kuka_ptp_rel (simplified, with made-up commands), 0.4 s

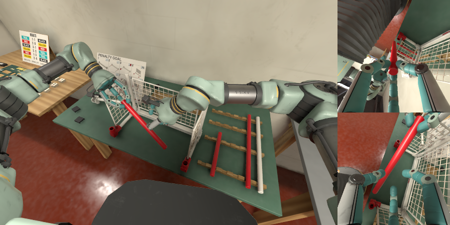R joints 87 18 -90 115 -130 65 -73, 451 119 301, 21 59 -78, 93 -37 -3, 44, tips 0 -30 147, 26 15 147, -25 15 146. L joints 81 51 -75 73 -87 118 26, 492 246 336, -32 -70 -64, 64 34 -69, 14, tips 0 14 146, 13 -8 146, -14 -9 146. Torso joints 409. Base. Head 8 46. Camera 107 14 715, 68 9 -72, 14 -99 0

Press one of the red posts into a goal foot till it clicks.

R: PTP_REL {A1 4.26, A2 12.23, A3 1.96, A4 6.41, A5 8.94, A6 9.03, A7 5.34}
R: GRIP(43.8)
L: PTP_REL {A1 4.99, A2 0.51, A3 -3.63, A4 -0.84, A5 -6.29, A6 2.48, A7 -1.94}
L: GRIP(0.0)
